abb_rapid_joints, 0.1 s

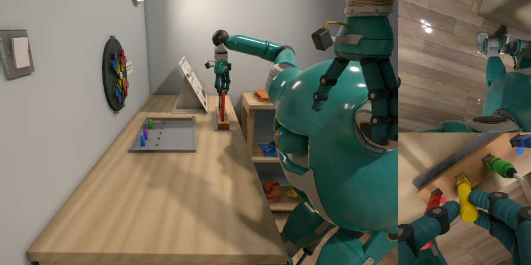R joints -56 64 97 119 -76 107 -48, 160 -568 162, -7 -5 -100, -70 -70 9, 9, tips 0 -13 146, 12 12 145, -12 14 147. L joints 169 106 -82 131 -35 115 -17, 242 285 310, 0 0 -100, 0 -100 0, 126, tips 0 75 145, 12 -74 147, -12 -74 147. Torso joints 363. Base. Camera 580 645 441, -23 -91 -35, -97 25 0
T_ROB_R: MoveAbsJ [-56.4,64.0,96.7,119.4,-76.1,107.2,-48.3], vmax, fine, tool0;
T_ROB_R: g_MoveTo 8.6;
T_ROB_R: Set_thumb [0.0,-12.7,145.8];
T_ROB_R: Set_index [11.5,11.8,145.5];
T_ROB_R: Set_middle [-11.5,14.2,146.7];
T_ROB_L: MoveAbsJ [169.2,105.6,-81.8,130.8,-34.7,115.4,-17.3], vmax, fine, tool0;
T_ROB_L: g_MoveTo 126.1;
T_ROB_L: Set_thumb [0.0,75.1,145.4];
T_ROB_L: Set_index [11.5,-74.0,146.6];
T_ROB_L: Set_middle [-11.5,-74.0,146.6];
Set_torso [362.9];
Set_base [0.0,0.0,0.0];

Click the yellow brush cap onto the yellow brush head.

T_ROB_R: MoveAbsJ [-56.4,63.9,96.6,119.4,-76.1,107.1,-48.3], vmax, fine, tool0;
T_ROB_R: g_MoveTo 14.4;
T_ROB_R: Set_thumb [0.0,-15.7,145.9];
T_ROB_R: Set_index [11.5,15.8,145.5];
T_ROB_R: Set_middle [-11.5,18.2,145.7];
Set_base [-0.1,-0.1,0.0];
